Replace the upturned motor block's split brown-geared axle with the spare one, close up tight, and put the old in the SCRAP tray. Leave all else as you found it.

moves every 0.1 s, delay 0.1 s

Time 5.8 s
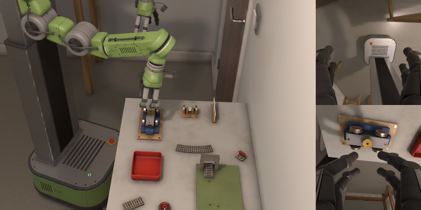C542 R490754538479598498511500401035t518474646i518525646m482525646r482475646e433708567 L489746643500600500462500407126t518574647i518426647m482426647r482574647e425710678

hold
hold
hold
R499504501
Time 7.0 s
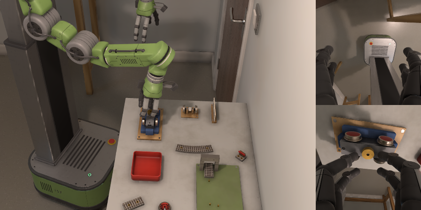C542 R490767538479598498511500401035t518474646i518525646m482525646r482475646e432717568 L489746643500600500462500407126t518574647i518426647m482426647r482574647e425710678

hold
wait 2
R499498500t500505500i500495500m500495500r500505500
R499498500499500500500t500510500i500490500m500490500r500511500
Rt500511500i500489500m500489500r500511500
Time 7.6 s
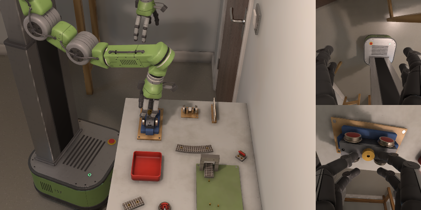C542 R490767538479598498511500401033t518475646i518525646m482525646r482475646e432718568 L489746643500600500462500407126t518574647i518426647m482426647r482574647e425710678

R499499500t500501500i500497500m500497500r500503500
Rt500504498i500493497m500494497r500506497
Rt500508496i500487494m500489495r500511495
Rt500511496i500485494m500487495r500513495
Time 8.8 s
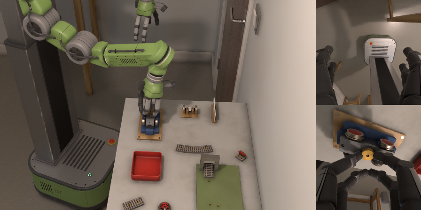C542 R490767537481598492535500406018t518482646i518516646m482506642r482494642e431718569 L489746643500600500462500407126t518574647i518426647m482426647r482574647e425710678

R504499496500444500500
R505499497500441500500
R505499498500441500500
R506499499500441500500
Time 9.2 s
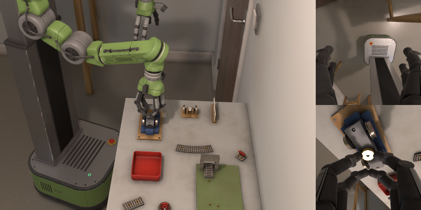C542 R493767535492598481592500460018t519483646i518517646m482506642r482494642e426720572 L489746643500600500462500407126t518574647i518426647m482426647r482574647e425710677

R506499501500441500500
R505499503500441500500
R505499504500441500500
R504500505500441500500i500484493
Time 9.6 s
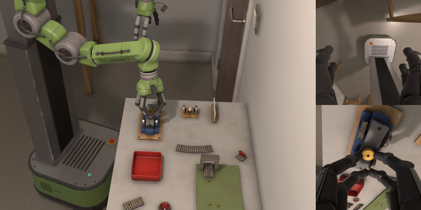C542 R496767535510598481590500544018t519483646i518517646m482506642r482494642e420722573 L489746643500600500462500407126t518574647i518426647m482426647r482574647e425710677

R503499506501441500500
R501499507500441500500
R500499507500441500500
R499499507500441500500
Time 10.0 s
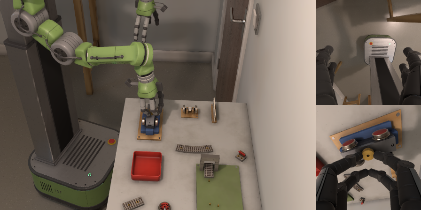C542 R498767537520598495525499597018t519483646i518517646m482506642r482494642e417722572 L489746643500600500462500407126t518574647i518426647m482426647r482574647e425710677

R497499507500441500500
R496499506500440500500
R495499505500440500500
R494499504500441500500
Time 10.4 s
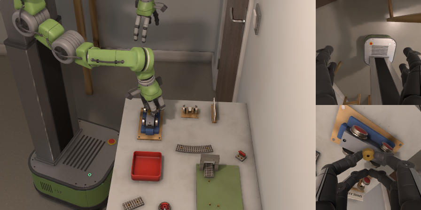C542 R498767541516598513442499581018t518483646i518517646m482506642r482494642e420717569 L489746643500600500462500407126t518574647i518426647m482426647r482574647e425710677

R492499503500441500500
R492499502500440500500
R492499500500440500500
R492499499500440500500
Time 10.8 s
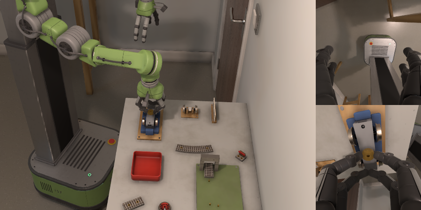C542 R495767543501598521400499508018t518483646i518517646m482506642r482494642e426710566 L489746643500600500462500407126t518574647i518426647m482426647r482574647e425710678

R492499497500440500500
R493499496500441500500
R495499495500442499500e507492504
R496499494500446499500e504497505 Le501501500
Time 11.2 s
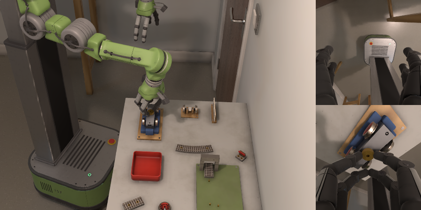C542 R491767541484598514430499429018t518483646i518517646m482506642r482494642e431702565 L489746643500600500462500407126t518574647i518426647m482426647r482574647e425710678

R497499495500451500500e502501505
R498499496500463500500
R499499497500477500500
R499499499500489500500
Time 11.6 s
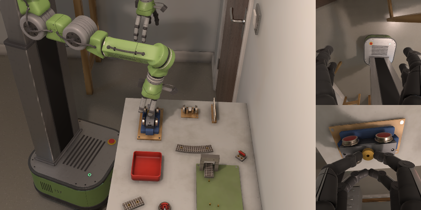C542 R490767539479598501492500400018t519483646i518517646m482506642r482494642e432701567 L489746643500600500462500407126t518574647i518426647m482426647r482574647e425710677

R499499500500496500500
hold
hold
R499499501499508500500t500506498i500492497m500498499r500502499
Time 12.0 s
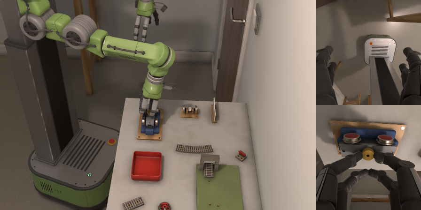C542 R490767538479598499502500400018t519483646i518517646m482506642r482494642e432701568 L489746643500600500462500407126t518574647i518426647m482426647r482574647e425710677

R499499502499517500500t500501500i500499500m500499500r500501500
R500498504500530500500t500499500i500501500m500501500r500499500
R501498505500542499500t500499500i500502500m500502500r500498500
R502499505500551499500t500498500i500502500m500502500r500498500
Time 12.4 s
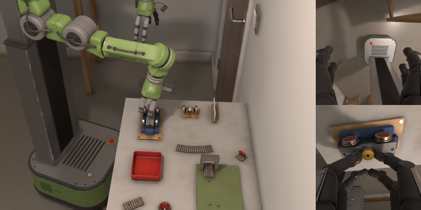C542 R490767539479598504478499402021t518481647i518518646m482507643r482493643e432702567 L489746643500600500462500407126t518574647i518426647m482426647r482574647e425710677

R503500506500556500500t500498500i500502500m500503500r500497500
R504499505500559500500t500496500i500504500m500510502r500491502
R505499504500559500500i500503500m500512503r500489503
R506500503500559500500m500511503r500490503
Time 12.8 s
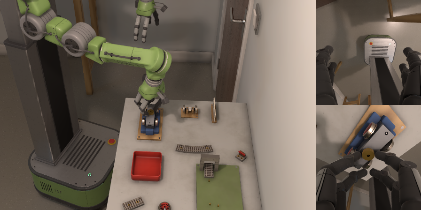C542 R492767542489598517415499448027t518478647i518521646m482511643r482489643e430708565 L489746643500600500462500407126t518574647i518426647m482426647r482574647e425710677

R506500501500559500500i500501500m500507502r500493502
R506499499500559500500m500504501
R505499498500559500500r500497501
R504500497500560500500
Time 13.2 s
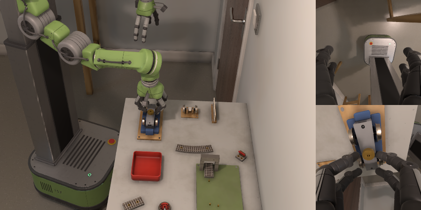C542 R496767542506598520405499531031t518477647i518523646m482522646r482478646e425718566 L489746643500600500462500407126t518574647i518426647m482426647r482574647e425710677

R504500495500560500500
R503500495500559500500
R502499494500559500500
R500499494500559500500
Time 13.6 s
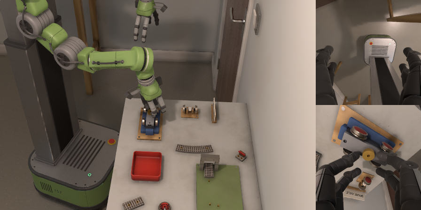C542 R498767540519598508463499593031t518476647i518523646m482523646r482477647e420725569 L489746643500600500462500407126t518574647i518426647m482426647r482574647e425710677

R499499493500560500500
R497500494500560500500
R496499494499559500500
R494499496499559500500
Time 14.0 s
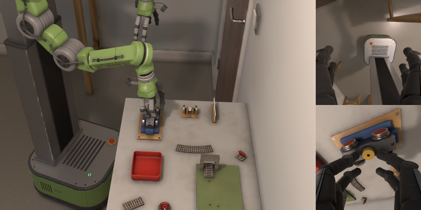C542 R498767536518598491547499588031t518476647i518523646m482523646r482477647e419729572 L489746643500600500462500407126t518574647i518426647m482426647r482574647e425710677

R493499497500559500500
R493499498500559500500
R493500499500559500500
R492500501500559500500
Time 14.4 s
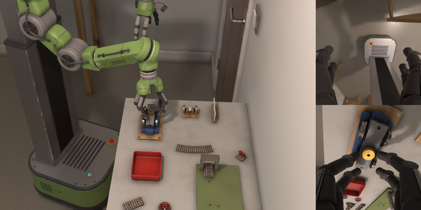C542 R495767534505598480598500521031t518476647i518523646m482523646r482477647e423728572 L489746643500600500462500407126t518574647i518426647m482426647r482574647e425710677

R493499502500559500500
R493499504500559500500
R494499505500558500500
R495500505500554500500
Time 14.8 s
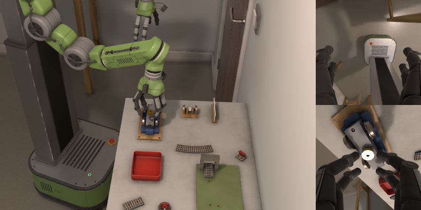C542 R492767535487598483579500438031t518476647i518523646m482523646r482477647e429726570 L489746643500600500462500407126t518574647i518426647m482426647r482574647e425710677

R496500505500548500500
R497500505500536500500
R498500504500523500500
R499500502500511500500
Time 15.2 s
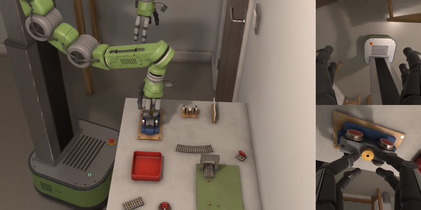C542 R490767537480598495521500402031t518476647i518523646m482523646r482477647e433721568 L489746643500600500462500407126t518574647i518426647m482426647r482574647e425710677

R499499501500504500500
R499499500
hold
Rt500503500i500498500m500498500r500503500
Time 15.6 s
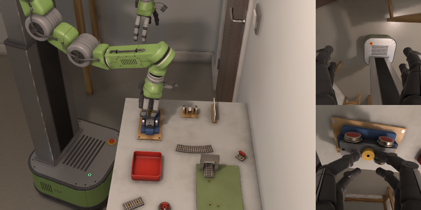C542 R490767538479598497511500401031t518476647i518523646m482523646r482477647e433720568 L489746643500600500462500407126t518574647i518426647m482426647r482574647e425710677

Rt500505500i500495500m500496500r500505500
R499500500500499499500t500505500r500505500
Rt500505500i500495500m500496500r500505500
Rt500501500i500495500m500496500r500505500
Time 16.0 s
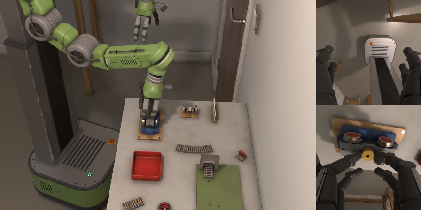C542 R490767538480598497512500401022t518481647i518519646m482519646r482481647e433721568 L489746643500600500462500407126t518574647i518426647m482426647r482574647e425710677

Ri500499500m500496501
R499500500500499500500t500503499i500498499m500499500r500502499
R499500500500493500500t500507498i500493498m500496498r500506498
R499499499500485500500t500510497i500488496m500491496r500510496
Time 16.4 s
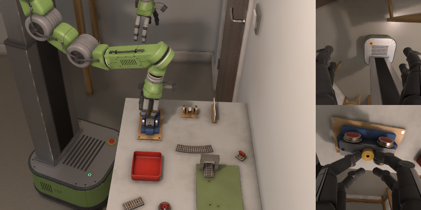C542 R490767538480598497513500401021t518481647i518518647m482516646r482486646e433721568 L489746643500600500462500407126t518574647i518426647m482426647r482574647e425710677

R500499497500473500500t500511496i500486495m500490496r500511496
R501499496500462500500
R502499495500453500500t500511496i500486495m500496498
R503499495500447500500
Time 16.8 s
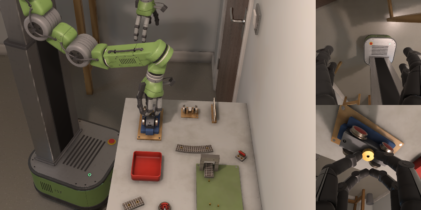C542 R491767536483598489555500417019t519483647i518517646m482508643r482495643e431722569 L489746643500600500462500407126t518574647i518426647m482426647r482574647e425710677

R504499496500445500500
R505499497500444500500
R506499498500444499500
R506500500500444499500
